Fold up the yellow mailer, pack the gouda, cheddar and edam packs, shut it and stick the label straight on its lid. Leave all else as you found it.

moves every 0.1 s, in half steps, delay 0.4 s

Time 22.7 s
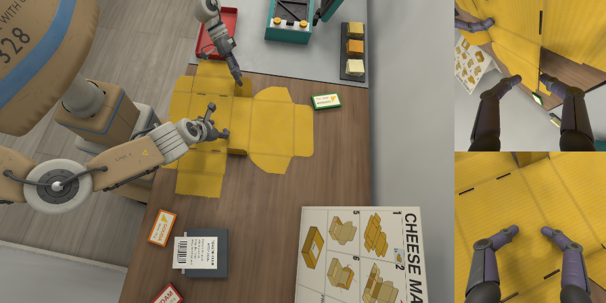C571 R485675334532581549583501444038t500472646i500526646e422597268 L504662370544563436511567574030t500524646i500477647e455583456

L492494461
Ri500516503 L493498464t500498499
Ri500517503 L494506467
L494512469
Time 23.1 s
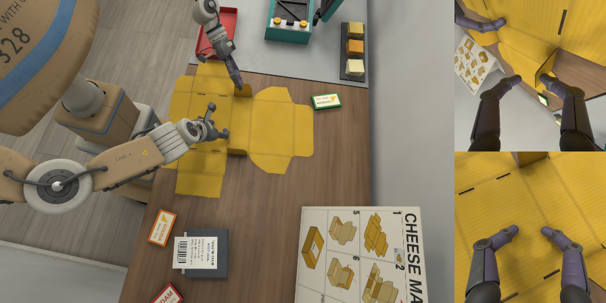C571 R485675334532581549583501444038t500472646i500526646e422597268 L504659364544563436511567574030t500524646i500477647e457582452

Rt500493502i500518503 L495516472
L496522475
Ri500519503 L497526480501500498500
Ri500520503 L497526485t500501500
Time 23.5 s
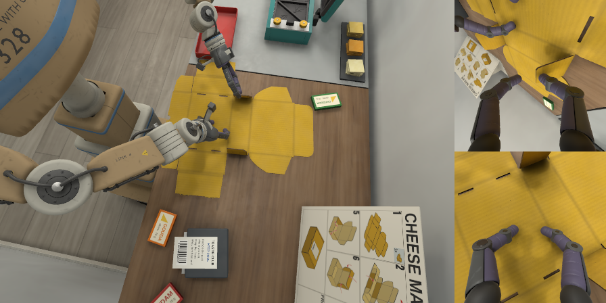C571 R485675334533581548583500444038t500471646i500526646e422597268 L502659356543564436511567574029t500523646i500477647e460583447

L497524489
Rt500492502i500521503 L498520495
L499514497t500502501
Ri500522503 L498506499
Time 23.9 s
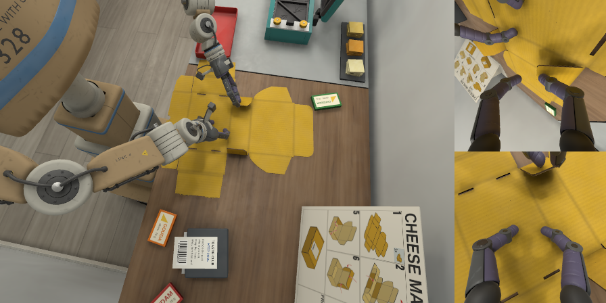C571 R485675334533581548583500444038t500471646i500526646e422597268 L502663351544564436511567574028t500522645i500477647e460587441

L499494502
Ri500522503 L501478507
Ri500523503 L497466514
Rt500491502 L487460523e504470530
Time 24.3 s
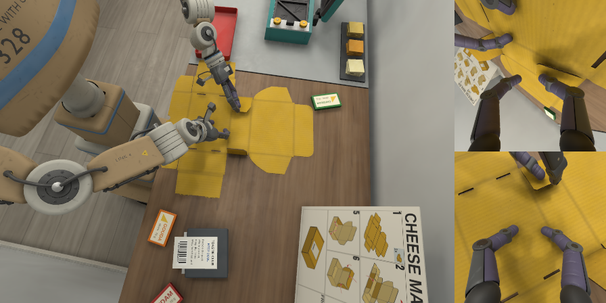C571 R485675334533581548583500444038t500472646i500527646e422597268 L502668349544563436511566574028t500523645i500477647e460590438

L476464530
Ri500524502 L470468538
L459476541
L449482542
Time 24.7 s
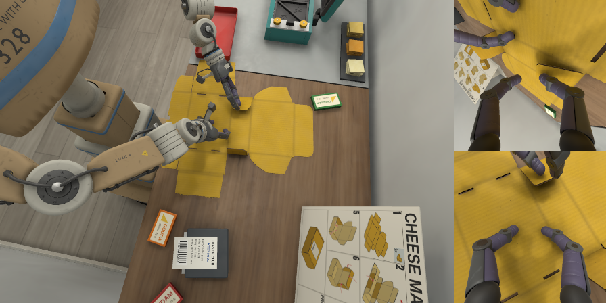C571 R485675334533581548583500444039t500471646i500527646e422597268 L501665350544563436511566574030t500524646i500477647e460588441

R493508496t500491502 L445490540498500503500
R491484495e505486491 L455496539498500508500
R486460492497496498500t500504500i500498501 L461500540498500512500
R479440488494486490500t500507498i500493498 L461500540498502512500
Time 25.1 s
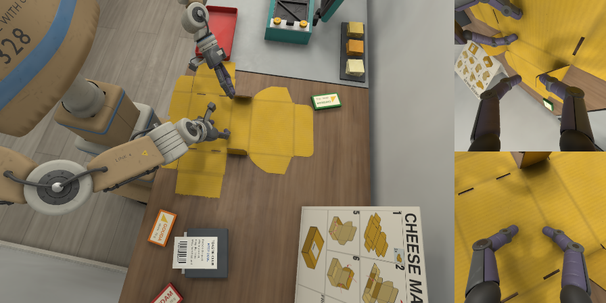C571 R485675334533581548583500444042t500471646i500530646e422597268 L495658358544564437511566574030t500524646i500477647e458583450

R462446478488474480500t500508498i500494498 L458502538496502511500
R452458471484464471500t500507499i500488498 L457504536497500510500
R440474464481454464500t500505500i500488500 L460506535498500508500e481492526
R434484458479448460500i500488500 L459506532498500508500
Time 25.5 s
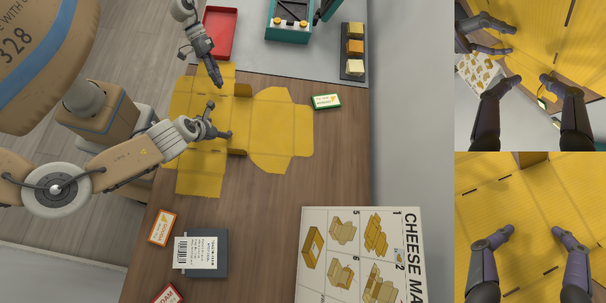C571 R484671333532582547583499445063t500465648i500545649e422595265 L486658367541565436507568573030t500524646i500477647e453582460

R431492455478444458500t500513496i500483495 L459508532498500508500
R432498453476444457500t500501500i500497500e451488431 L457510531499500506500
R433502448476442457500t500497501i500501501e448486434 L457510531499500506500
R436504443475440454500e438488435 L459508532499500506500
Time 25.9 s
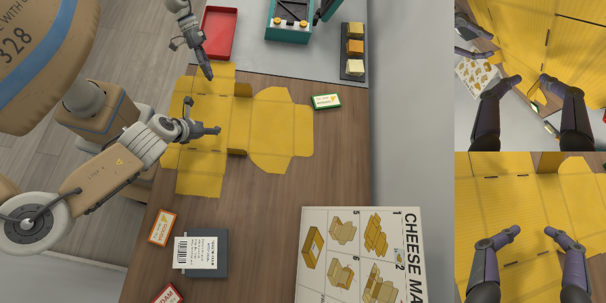C571 R475663328537580547592477467038t500476646i500530647e418591251 L478659375536566434503570572030t500524646i500477647e447580468

R437508437475438451500e430490437 L454510529499502506500
R441510430474436449500 L451514525
R445514426474434449500 L451518523
R448516425473434450500 L453516519
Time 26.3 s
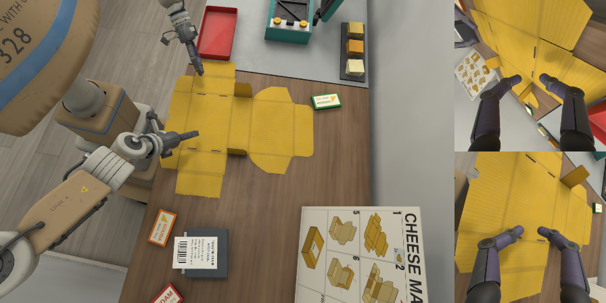C571 R462662318542576549584447511026t500479645i500521646e408589236 L469661382533567434499570571030t500524646i500477647e442580473

R458516440477448459500 L463512516
R480506470489474478500 L482506508
R495500493497492494500
hold
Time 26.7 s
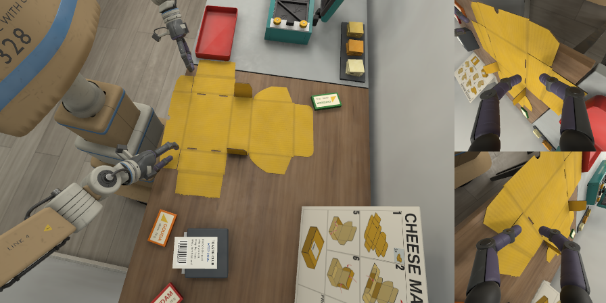C571 R450664304545570555546429553029t500477646i500523647e392586224 L460664387530568433497571571030t500524646i500477647e437580477

hold
hold
R500514500 L501510503
R503528499 L503522506
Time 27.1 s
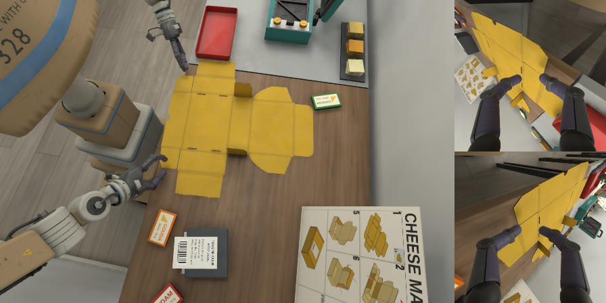C571 R444666296544568559518429568029t500477646i500523647e385584220 L455666389530568433497571571030t500524646i500477647e434581479

R502532501 L504526505
R502524501 L502520501
R497514501 L499512502
hold
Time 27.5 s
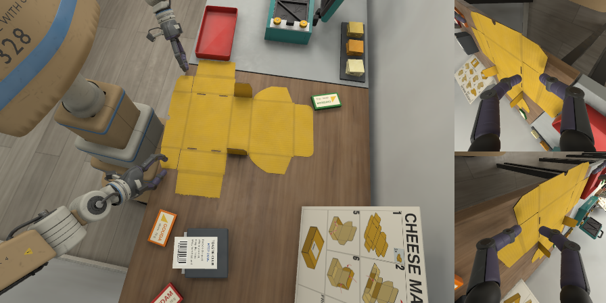C571 R444667296544568559518429568029t500477646i500523647e385585220 L455667390530568433497571571030t500524646i500477647e434582478

Rt500497501
hold
Rt500496501
R500498509t500495501 L496498491t500503501
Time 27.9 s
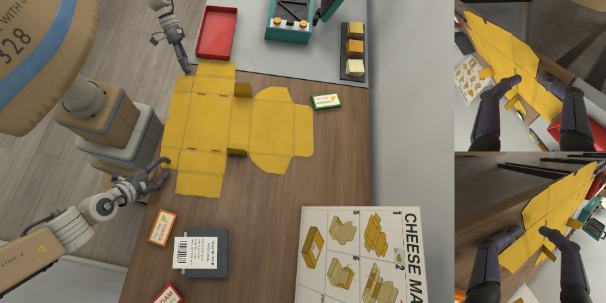C571 R445672296544568559518429568027t500479645i500523647e386588222 L456672390530568433497571571028t500522646i500477647e435584477

R499496518 L496496482
R501496523t500495502 L497496477t500504501
R501496523 L497496477
R498496515t500496501 L497496485
R497494510t500496501 L496494491
R498490508e509492500 L497490494
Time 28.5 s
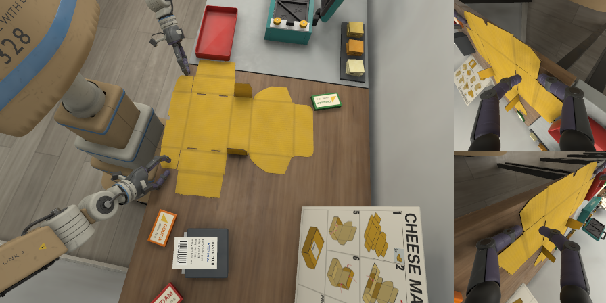C571 R445672298544568559518429568028t500478645i500523647e387589222 L456672389530568433497571571028t500522646i500477647e436585476

R498484508 L497482494
R498476508t500501500 L498476492t500497500
R500470509t500504499 L497470489t500496499
R499466513t500506499 L496468486t500494499
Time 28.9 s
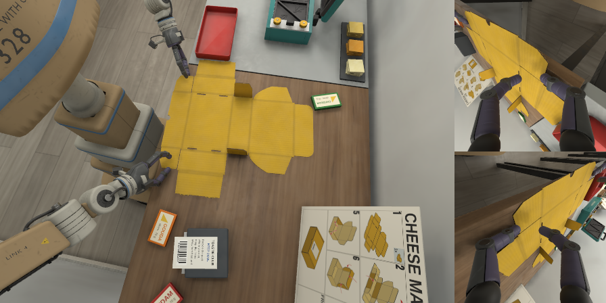C571 R446671300544568558518430569032t500474646i500523647e388589223 L456671386530568434497570571032t500526646i500477647e437586475

R499464518t500508499 L497464485t500493499
R500462525t500509499 L497462477t500492498
R501464531t500510498 L495464472t500492498
R503466536t500511498 L495468468t500493499
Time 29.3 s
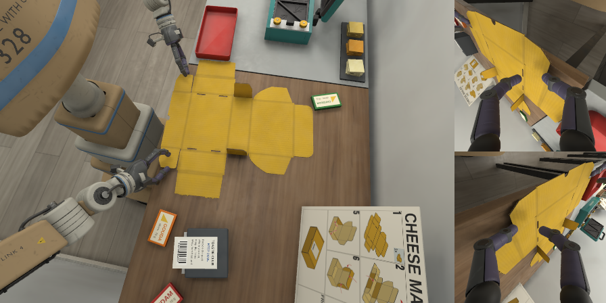C571 R446668301544569558519430569036t500470647i500523647e389587222 L455667385530568434497570571035t500529647i500477647e437584476

R503470540t500509498 L496472466
R504474541 L496474463t500499500
R503478539t500501500 L494478462t500501500
R503484540t500499500 L493484459t500501500
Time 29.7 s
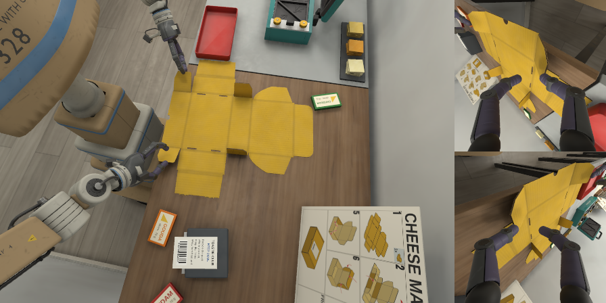C571 R446661304544569557519430569033t500473647i500523647e390584222 L455660382530569434497570571029t500523645i500477647e437581476

R503488540t500498500 L493490459t500501500
R503498540500498500500e533508523 L493498459500502500500t500501500e530512462
R502504538500494500500t500498501e532508525 L492504461500506500500t500501501e530510462
R503512536500488500500e529508526 L495512465500512500500t500502501e527508465
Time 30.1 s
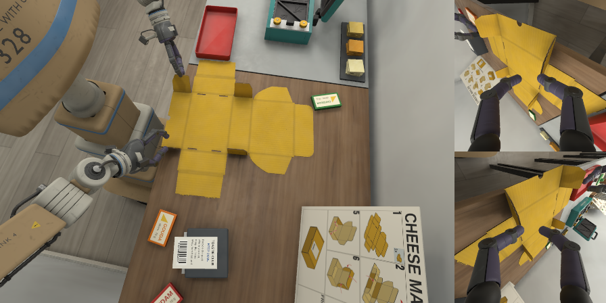C571 R447656312544568558519430568025t500481645i500523647e395584224 L454655375530568433497571571026t500521645i500477647e441583473

R502518533500484500500t500498501e527510525 L495518468500518500500e522506469
R501522531500480500500e525510525 L494522469500520500500e521504471
R499522527500480500500e521508523 L494522474500520500500t500501500e520504472
R501524523501480498500t500498500e521508523 L495524476500520500500e517504473
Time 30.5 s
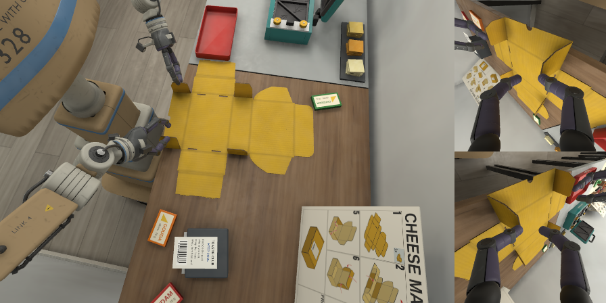C571 R448656320543568559517429569027t500479645i500523647e401586229 L453655366529568433499571571028t500522646i500477647e447586466

R500526521501480498500 L496526482500520500500t500501500e515504474
R498526515500482500500 L497528485500518500500
R499526511500482500500 L497526489500518500500
R499524506500484500500 L497524494500516500500
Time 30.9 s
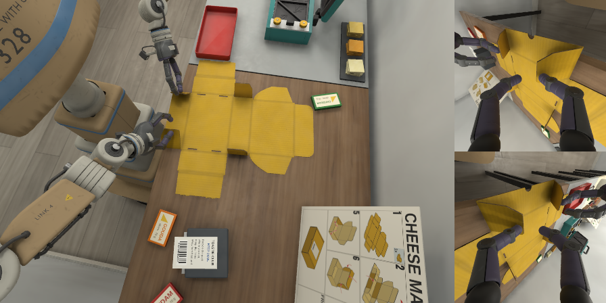C571 R448660327534568564508429570029t500478646i500523647e406588234 L452660360519568429508571570029t500523646i500477647e451587460

R498518503500488500500 L497518498500512500500
R497510501 L496510500
R496500500 L497500501500502500500t500502500
R491486495497500501500 L498484503
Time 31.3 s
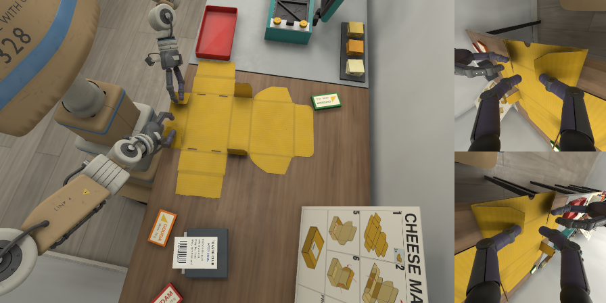C571 R448666331525568569498429571030t500477646i500523647e409590239 L452666356510568427518571568029t500523646i500477647e453588455

R490472490496500500500 L501470507
R487466481491502500500 L510462515
R486468476486502501500i500499500 L522462522
R483474472477504503500t500504499i500493498 L534466526t500499500
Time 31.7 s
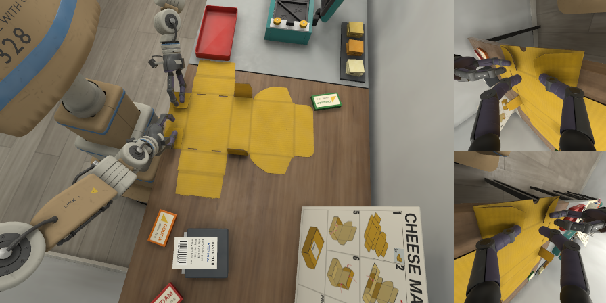C571 R448669331521568570494429570030t500476646i500523647e410591240 L452668356505568427522571567029t500524646i500477647e454589454

R484484471468506505500t500510497i500485495 L542470531
R486492472459508507500t500519493i500474489 L554478530
R487498474456508505500t500519492i500475488e560452552 L558486523500496504500t500503500i500497500e506474501
R489502478457508503500t500493503i500511505 L544498495503476523500t500503500
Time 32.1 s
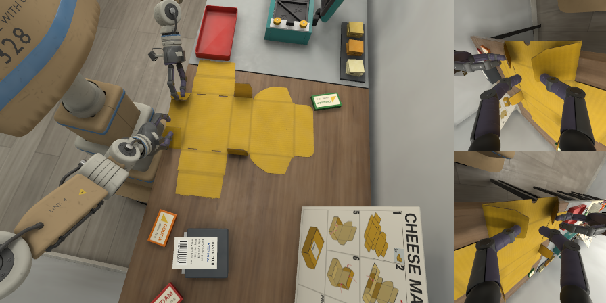C571 R446663328522572566495434575030t500476646i500523647e410585237 L454662359506568427522571567031t500525646i500477647e453584458

R488508480461508503500t500487506i500516507 L524508465508454543500
R487512479464506503500t500484507i500517507 L516512447508442555500
R490506481469506501500t500495502i500506502 L513512445508440555500i500499500
R494502490479504500500t500501500i500499500 L512512447509440558500
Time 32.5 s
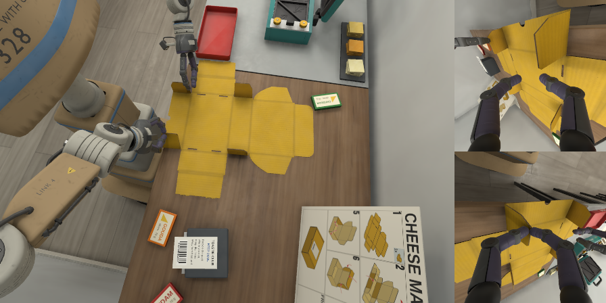C571 R443661321522587543502455589000t500492641i500506641e418576241 L465657365506568427520571567031t500525646i500477647e453577462

Rt500503499i500497499 L513510448509440558500e526510430
R498498499497500501500 L514512446510440556500e521508429
L514512446508440555500e515514428
R496498500 L512516450508442555500
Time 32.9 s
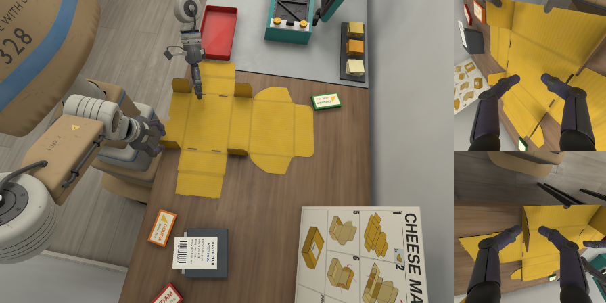C571 R442663317522596519507479598028t500477647i500522648e427571255 L470660356506574433469566569036t500527646i500474647e459580451

L511520456508446551500
L511524460508452543500
L507528467505460535500
L505536480503474523500
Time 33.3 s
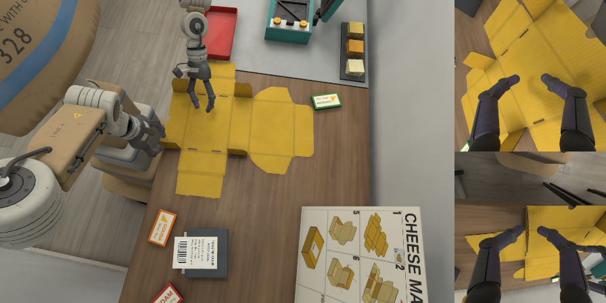C571 R442664316522596515507483598023t500480646i500520647e428571258 L473664345502579439421538548036t500527646i500474647e463582437

L501542489502486513500t500503500i500497500
L500536496502492505500
L498524499t500502500i500498500
L496524503i500497501
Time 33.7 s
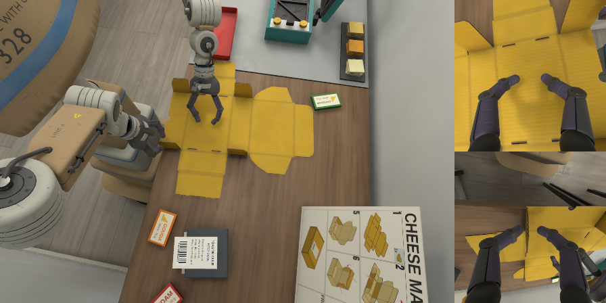C571 R441664316522596515507483598023t500480646i500520647e428571258 L476669337495582443402507518036t500527646i500474647e463588425

Li500496501
Lt500501502i500495502
L495524504
Li500494503
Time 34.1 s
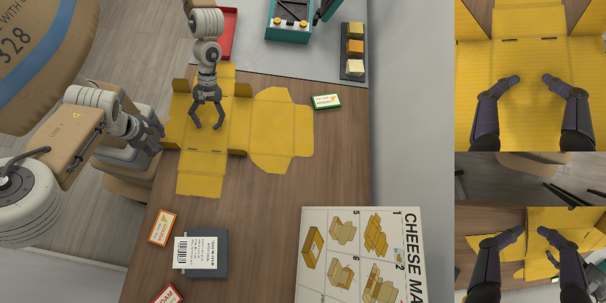C571 R441663316522596515507483598023t500480646i500520647e428571258 L476674335494581442401500511038t500529645i500474645e461591420

L495524504504500497500t500502502i500494503
R501498498 Li500493503
Li500492503
hold
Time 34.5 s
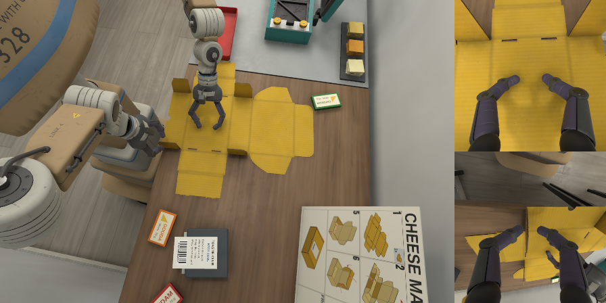C571 R441664316522596515507483598023t500480646i500520647e428571258 L476674335493581442401500511038t500528645i500474645e461592420

Li500491503
Li500490503
Lt500503502
Rt500506500i500494500 Li500489503
R499498497 Li500488503
Rt500506500i500494500
Rt500506500i500494500 Li500487504
Rt500506500i500494500 Lt500504502
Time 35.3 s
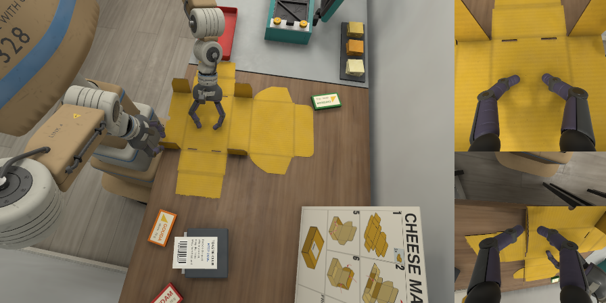C571 R442664316522596515507483598022t500481646i500519647e428571258 L476674335493581442401500511038t500528646i500474646e461592420

Rt500506500i500494500 Li500486504
Rt500506500i500494500 L496526503i500485503
Rt500503498i500496498
R503496499t500506496i500490495 Lt500504501i500484503
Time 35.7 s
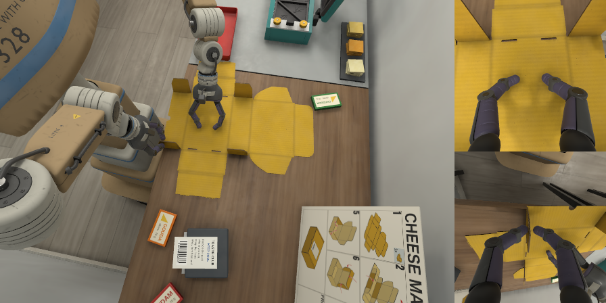C571 R442664316522596515507483598006t500489646i500512647e428571257 L476674335493581442401500511037t500528646i500474646e461591420

R508492498t500509495i500485492 Lt500505501i500483503
R515486497t500511495i500484492 Li500482503
R520482497
R527482497 Li500481503
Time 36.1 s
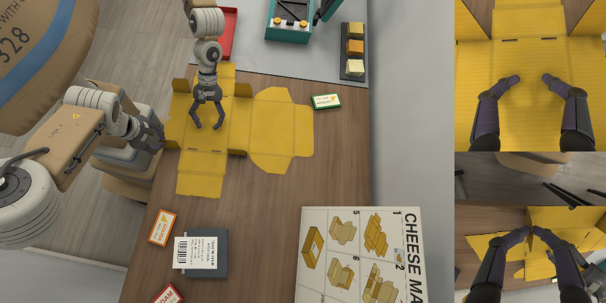C571 R442664316522596515507483598000t500492647i500509647e428571257 L476674335493581442401500511037t500528646i500474646e461591420

R535482495 Li500480503
R542484494 Li500479503
R547488494 Lt500505502i500479503
R547494494 Li500478503
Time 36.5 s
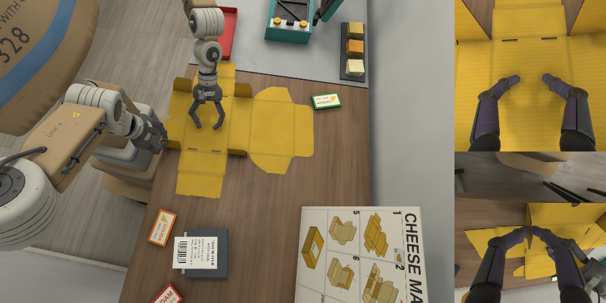C571 R445661316522596515507483598000t500493646i500507646e428569257 L476674335493581442401500511038t500529646i500475646e461592420

R547500494 Li500478503
R547506494 Li500477503
R545512493 Lt500506502
R538518494 Li500476503
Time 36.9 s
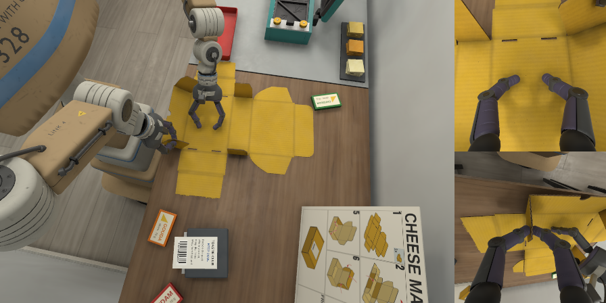C571 R453659315522596515507483598000t500493646i500508646e429567257 L476674335494581442401500511038t500529646i500474646e461592420

R535522495
R528522495e504510514 Li500475502
R521522496e504508514 Lt500507502
R509510496t500505498i500492497 Li500475502
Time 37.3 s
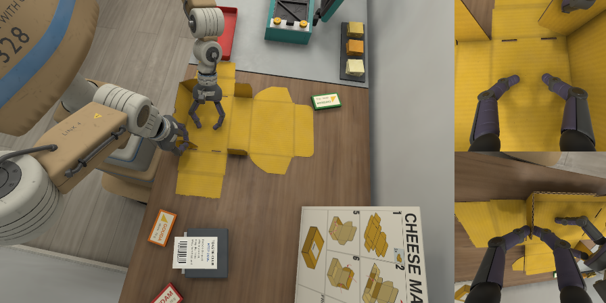C571 R462661314522596515507483598000t500493646i500508646e429568259 L476674335493581442401500511038t500528646i500474646e461592420

R492494498t500499500i500499500
R478482502t500498500i500502500
R471478502t500496500i500504500 Lt500507502
R471478502t500489500i500510499
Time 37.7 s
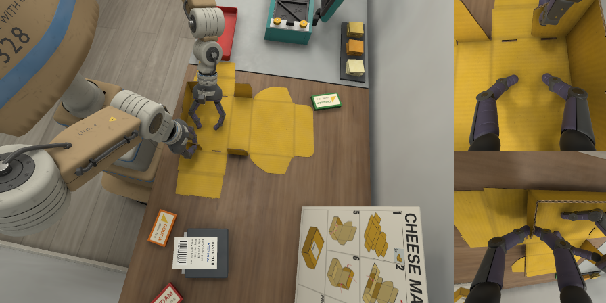C571 R468665313522596515507483598000t500493646i500508646e430570261 L476674335493581442401500512041t500529646i500471646e461592420

R471482502t500489500i500510500 Li500479503
R480476486506502497500t500490500i500509500 Lt500508502
R496462459518506492500t500494500i500507500
R510462430534510489500i500504500 Li500479503
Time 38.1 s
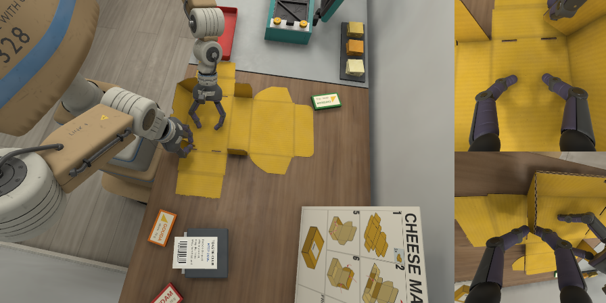C571 R464662314523596515507483598005t500490646i500511647e429568260 L476674335493581442401500512042t500529646i500470646e461592420

R519476410546514484500 Li500479503
R521498397547514481500
R522518391546514480500e381544406 Li500479503
R520534399540514481500e406546443
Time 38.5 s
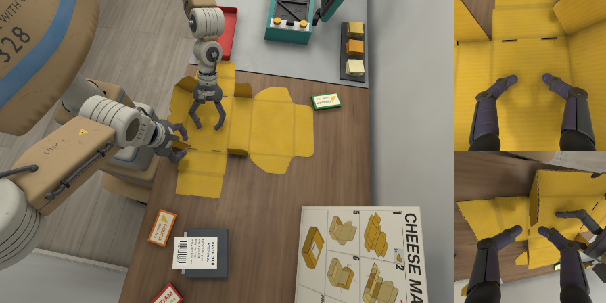C571 R461656309527594523509474596028t500478646i500522646e426566251 L476674335494581442401500511042t500529646i500470646e461592420

R516544415534512485500 Li500480503
R509554434523508488500
R504560452513504493500
R501558470506502497500 Lt500507502
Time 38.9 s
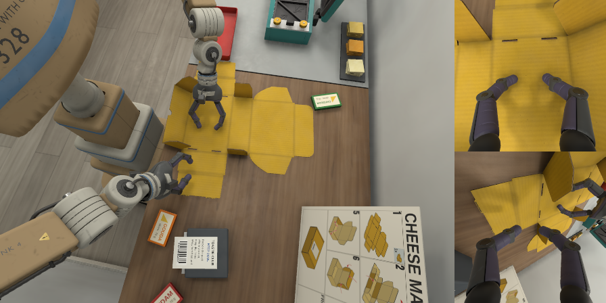C571 R466656288541578547514444581029t500477646i500523647e403572226 L476674335494581442401501511042t500529646i500470647e461591420

R499546490
R498530499 Lt500506502
hold
Li500480503
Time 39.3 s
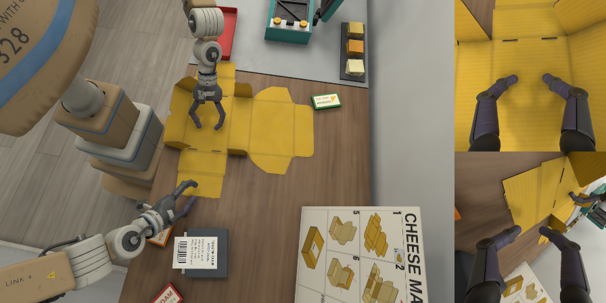C571 R469667276548567556513431571030t500477646i500523647e394582223 L476674335494581442401501511042t500529646i500471647e461591420

Rt500497501 Lt500506501
hold
R501500507t500496501
R501498514 Lt500505502i500481503
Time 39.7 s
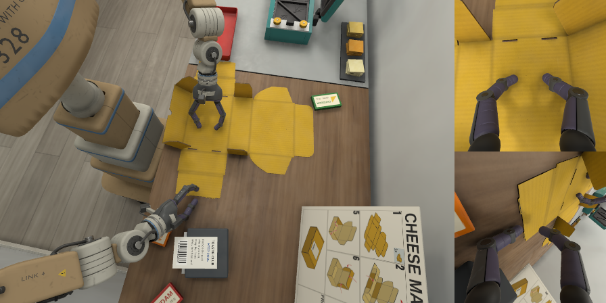C571 R468673275549567556513431571027t500479645i500523647e394586225 L476674335494581442401501511042t500529646i500471647e461591420

R503496520t500495502
R503496520
R502496517 Lt500505501
R500496512t500496501
R500492509 Lt500504501
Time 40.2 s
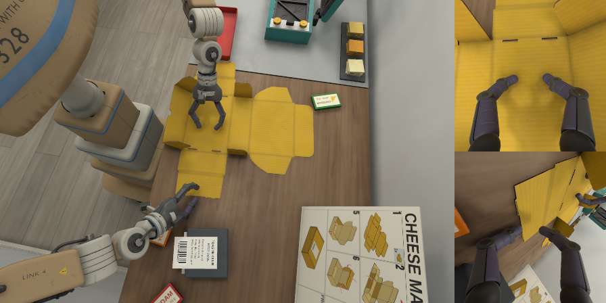C571 R469672276549567556513431571028t500478645i500523647e395586225 L476674335494581442401501511042t500529646i500471647e461592420

R500484509
R500472509t500501500
R500460509
R501448514t500505499e500470488
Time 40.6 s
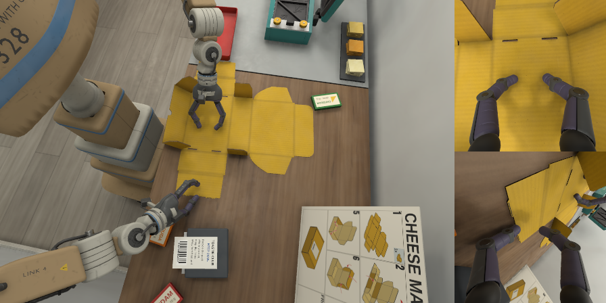C571 R469671278549567556513431571032t500474647i500523647e395586225 L476674335494581442401501511042t500530646i500471647e461591420

R502436524t500506499e502462488 Lt500503502i500481502
R504428534t500507499
R505428544t500508499 Li500482502
R505434553t500507498
